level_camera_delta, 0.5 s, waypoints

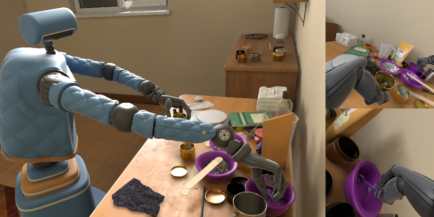R 265 603 621, 11 87 -48, 98 -16 -7, 2, tips 17 37 123, 24 56 124, 6 55 124, -14 42 56. L 25 561 1059, 16 55 -82, -98 0 -20, 52, tips 17 -10 124, 27 -80 125, 6 -78 125, -14 -43 57. Camera 667, -4 43 90, 100 9 0

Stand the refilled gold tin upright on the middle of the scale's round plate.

R499481500500500500520t500490500i501510500m500511500r500498508 L506485507500497500485t501486499i499509499m500507499r500500500
